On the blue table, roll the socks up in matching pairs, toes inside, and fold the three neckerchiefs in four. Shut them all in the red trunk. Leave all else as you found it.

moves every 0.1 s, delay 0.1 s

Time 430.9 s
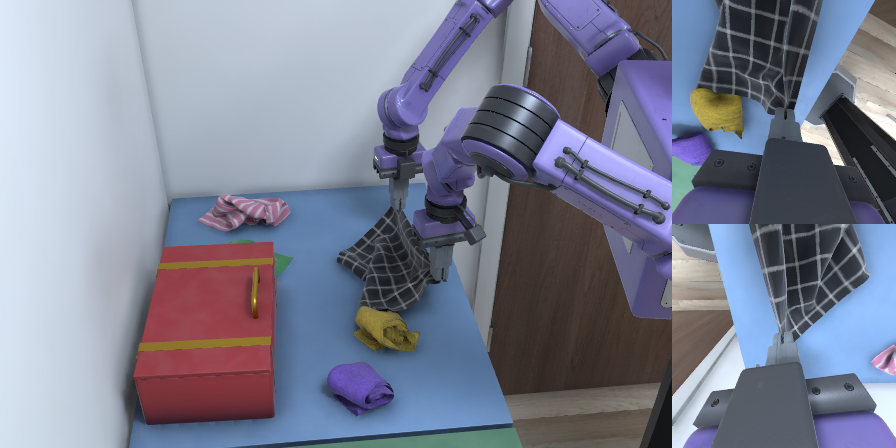C535 R528701561498600499403498475002e588590585 L542702505498600499597502526003e550597437

R490461498499503503500e517488503 L483464497499503503500
R490461499499503503500 L483464497499503503500
R489462499499504503500 L481465497499503503500
R485465498499504503500 L477469497499504504500e502492489
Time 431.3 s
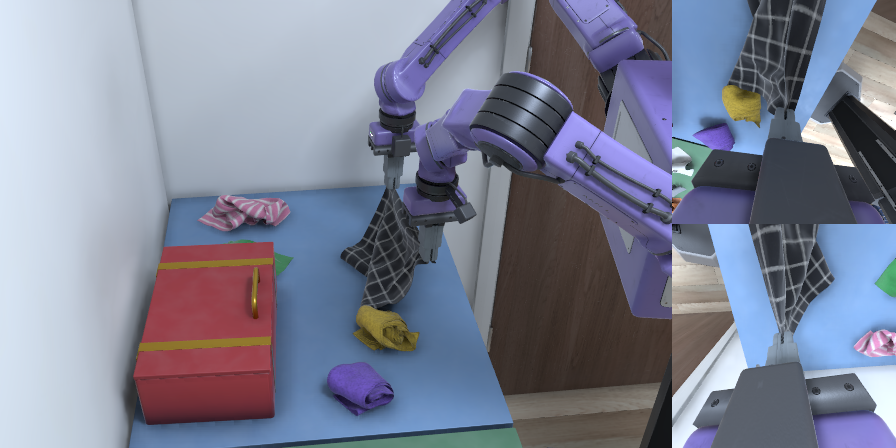C535 R525689560495600498403494478002e593586586 L537691504495600498597505522003e551592433

R480468497499504504500 L473473496499504504500
R476471497500504504500 L469476496499505505500
R475473496500505505500 L467477495499505505500
R475474496500505505500 L467478495499505505500
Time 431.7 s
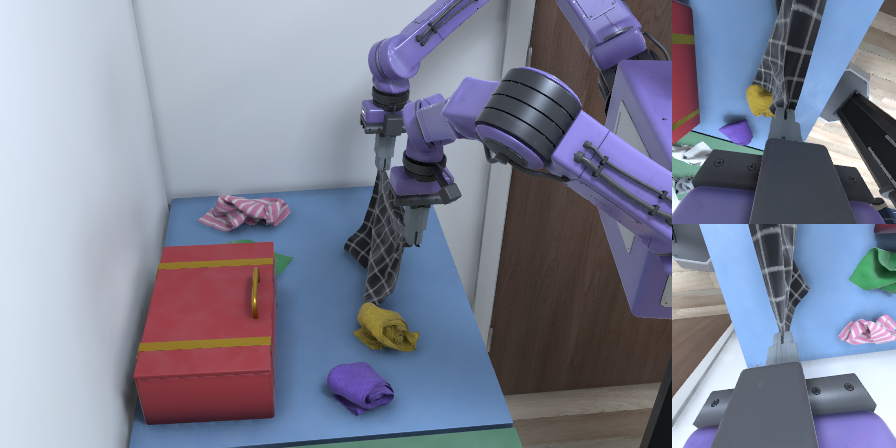C535 R519679559491600498402490482002e594583584 L528682503490600498598510518003e552591430

R475473496499505505500 L467477495499504505500
R475473497499505505500 L467477495499504505500
R476475497499504504500 L469478495499504505500
R482482498499503503500 L477485497
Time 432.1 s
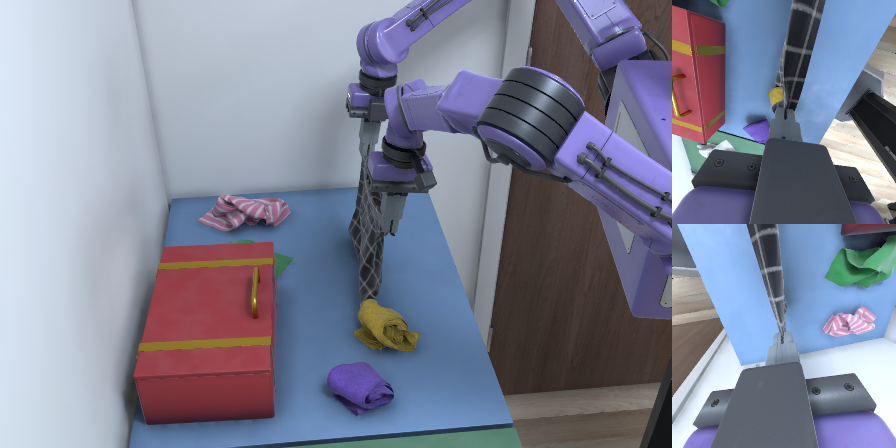C535 R511670558485599498402485488002e592581581 L517675501485599497598515513003e552590429

R490490499500502502500 L487492498500502502500
hold
hold
hold
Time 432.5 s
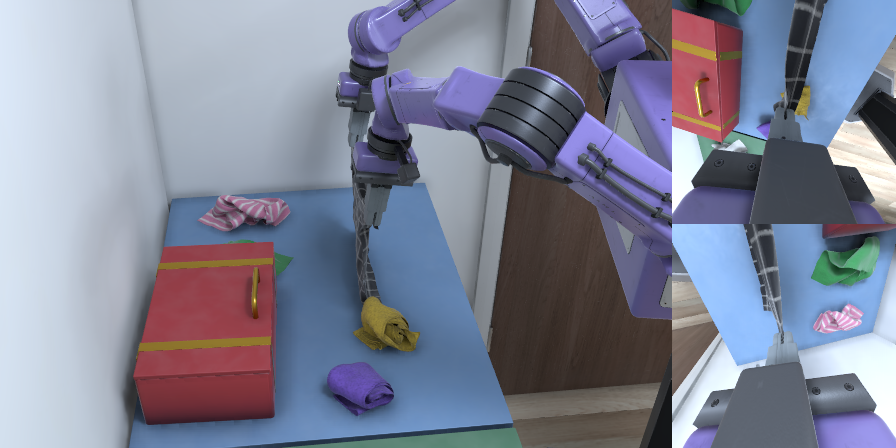C535 R507667558483599498402483490002e592581580 L513672501483599498598517511003e552590428

hold
hold
hold
hold
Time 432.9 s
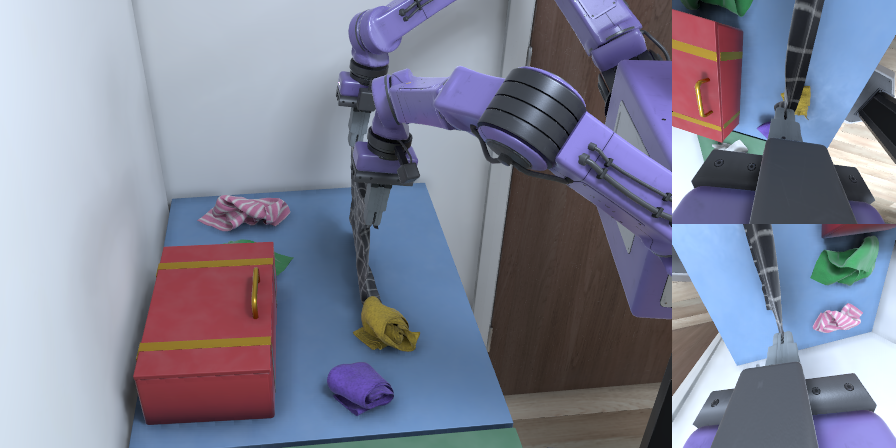C535 R507667558483599498402483490002e592581580 L513672501483598498598517511003e552590428

hold
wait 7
R493507499500500501500 L493505499500500501500e496506500
R485514499500500502500 L486510499500500502500e494510501
R479520498500500503500 L479515498499500503500e492514503
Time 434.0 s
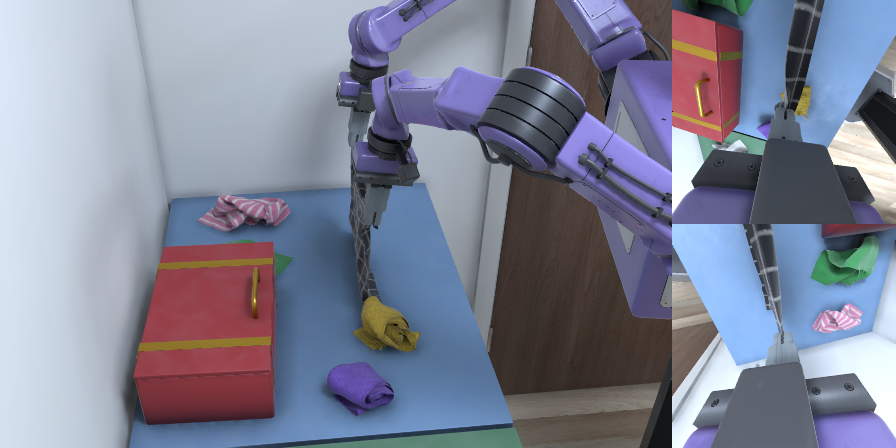C535 R507667558483598498402483490002e592581580 L513672501483598498598517511003e552590428

R476522498499500503500 L476516498499500503500
R476522498499500504500 L476517498499500503500
R477522498 L477516499500500504500
R477522498500500504500 L477516498500501504500
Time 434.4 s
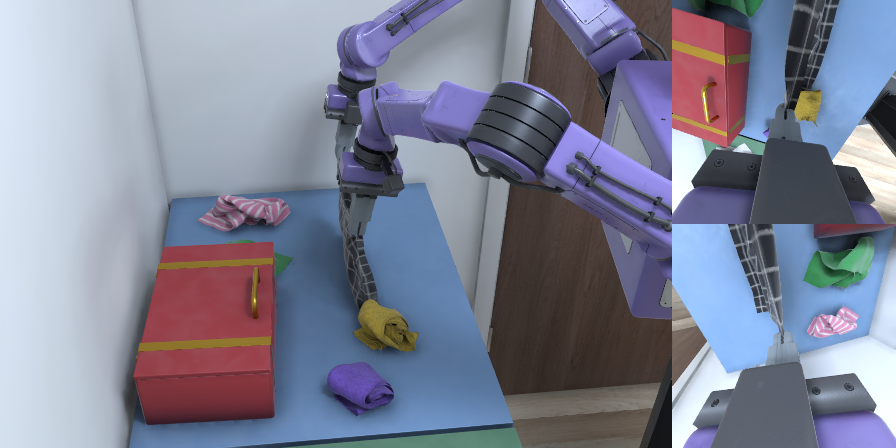C535 R499675557480598497403480490002e583586578 L505678500480598497597520511003e548596430

R477522497500500504500 L477516498500500504500
R477522497 L478518498
R478522498500500503500 L479519498500500502500
R479522498 L479520498500500502500
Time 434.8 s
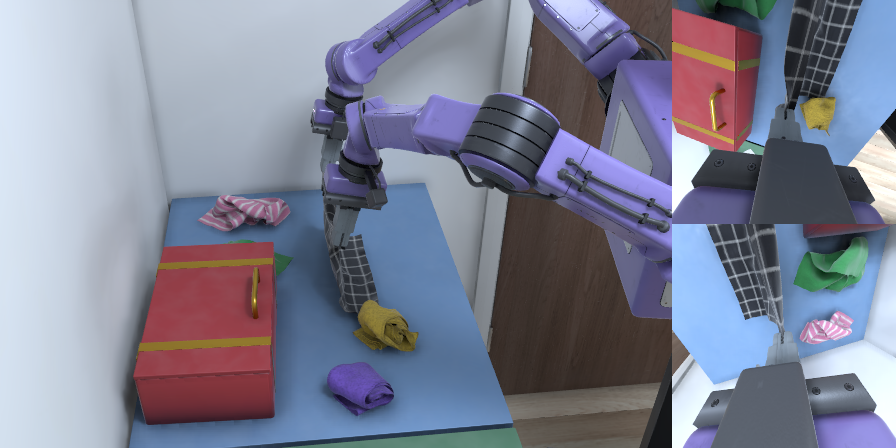C535 R492682556477597497403476490002e577591576 L498683500476597497597524510003e547600432

R480522498500501502500 L480520498500500502500
R480521498500500502500 L480519497500500502500
R480521498500500502500 L480520497500500502500
R480521498500500502500 L480519498500500502500
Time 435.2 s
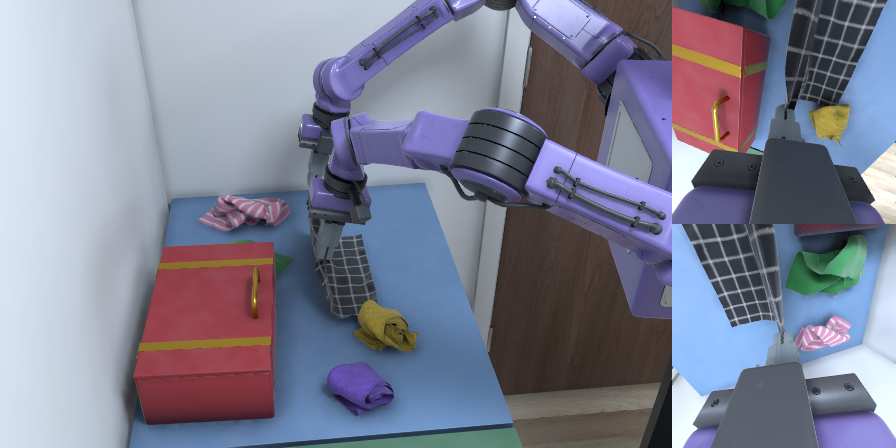C535 R485689556475597497404475490002e571597573 L491689499475597497596526510003e545606434

R482521498500500502500 L482520498500500502500
R491519499499500503500 L490517499500500503500e496514502
R501516500499500504500 L501515500500500503500
R510513501e506499508 L510513501500500503500
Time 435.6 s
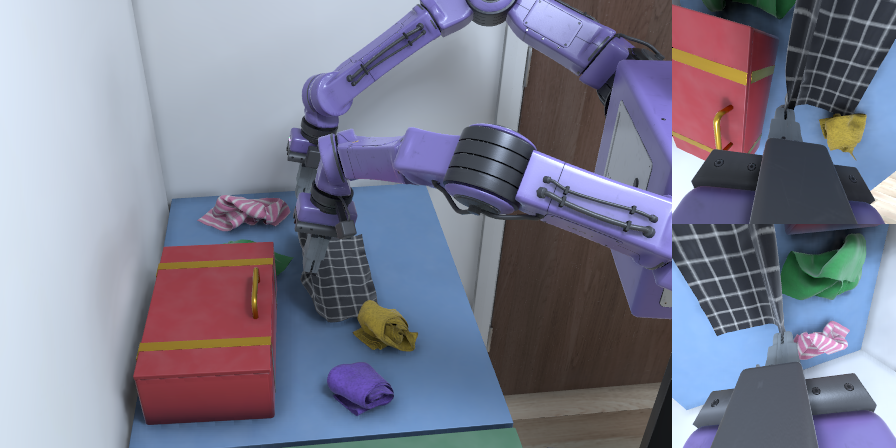C535 R480695555473596497404473490002e568602572 L486696498473596497596528510003e544611435

R515512501500500503500e507496508 L515512501499500503500
R519513502 L520514502
R523517502500500501500 L523516502
R526518503 L526518502
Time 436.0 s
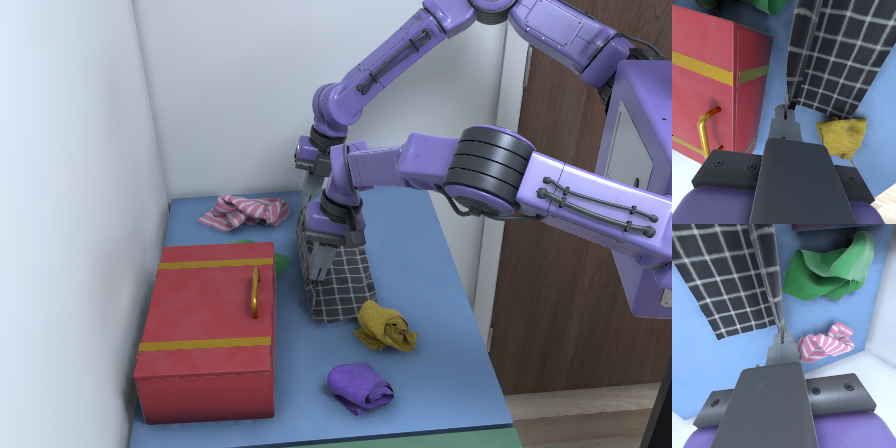C535 R485700556470595497405470490002e570600574 L491700499470595496595531510003e544609436

R527519503 L526518502
R524519502500500498500 L524519502501500498500
R520519502501500495500 L520519502501500495500
R517520502501500493500 L517520502501500493500
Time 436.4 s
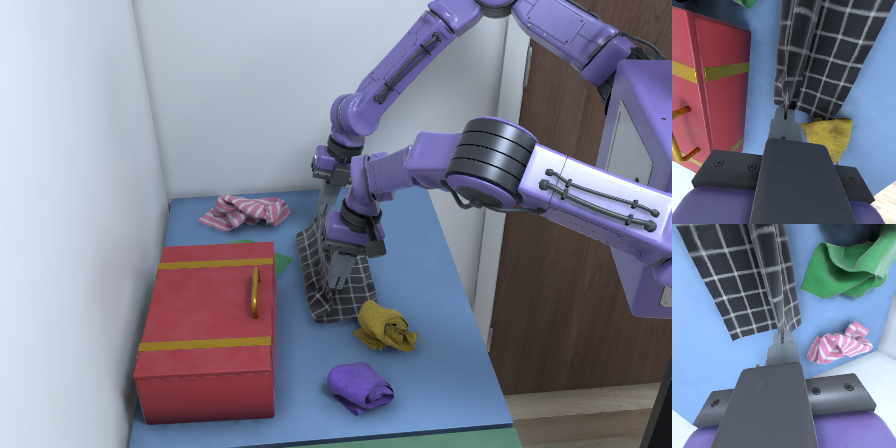C535 R493706557470595496405470490002e571599575 L499706500470595496595530510003e545609437

R516521501501500491500 L516521502501500492500
R516521501501500491500 L516521502501500491500
R516521501501500491500 L516521502501500491500
R514523502501500488500 L515523501501500487500e493527495
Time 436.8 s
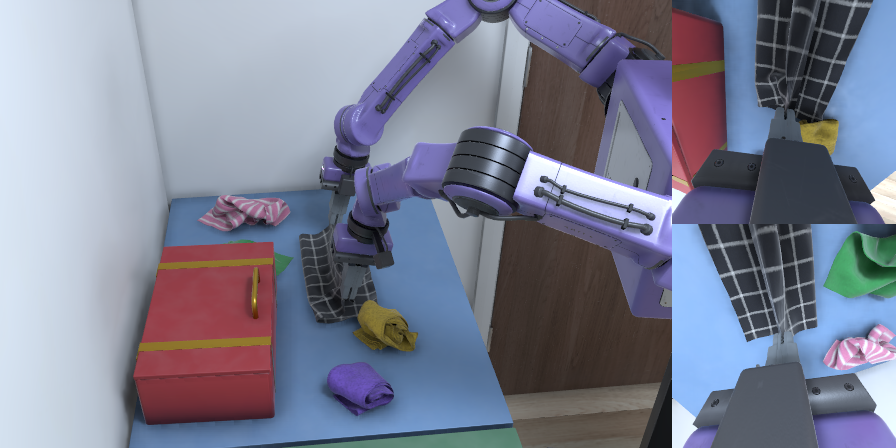C535 R498712557479598497403479490002e569602575 L504712500479598497597521511003e544613438

R512526502502500485500 L513524500502500485500
R508521501501500487500 L508519500502500487500
hold
L502504500
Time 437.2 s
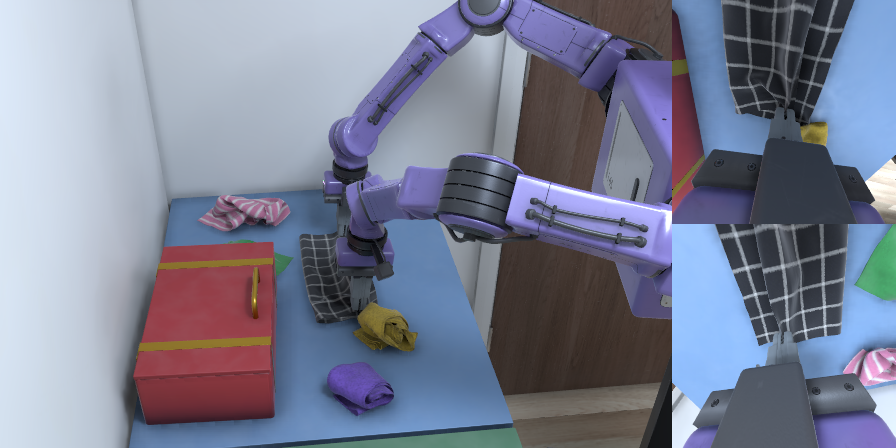C535 R502720558493600499401493490002e566609573 L507719501493600499599507511003e542621436

hold
hold
hold
hold
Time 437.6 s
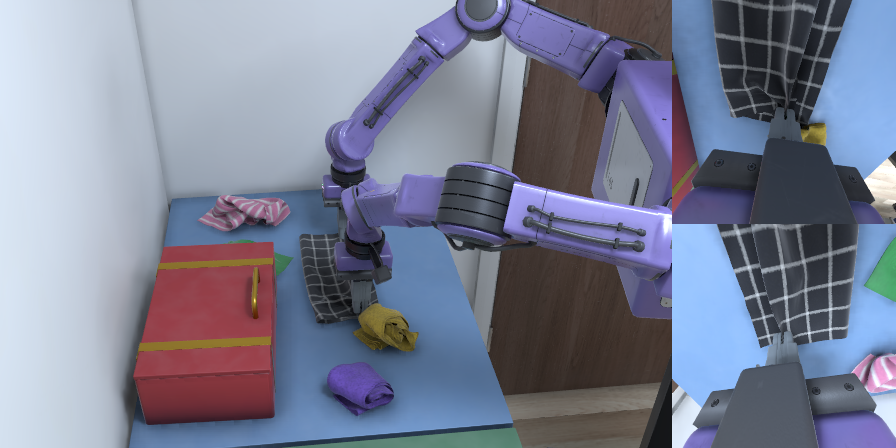C535 R502720558494600499401494490002e566609573 L508720501494600499599506511003e542622436

R500502500501500498500 L500503500500500498500
R501504500501500496500 L501505501500500497500
R502507500501500495500 L501507502500500496500
R502508500500500495500 L501508502500500496500
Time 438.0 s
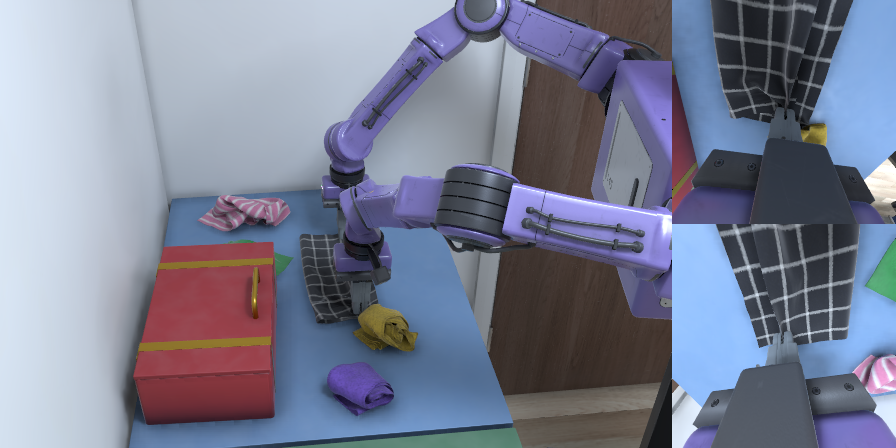C535 R502721558497600499401497490002e565610572 L508720501496600499599504511003e542623436

hold
R501503501 L501503501500501498500
hold
hold
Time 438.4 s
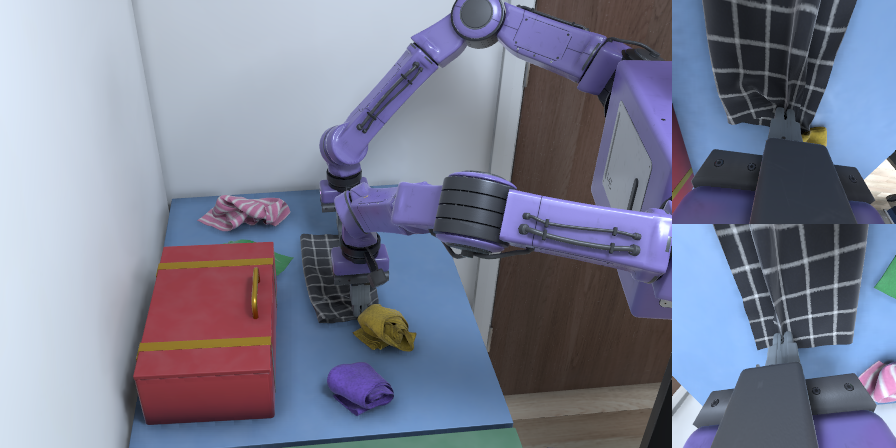C535 R502722558500600499401500490002e564612572 L508722501499600499599501511003e542625437

L500501500
hold
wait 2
R501501500500500500510 L501501500500500500510
R503501501500500500508 L503501500500500500508
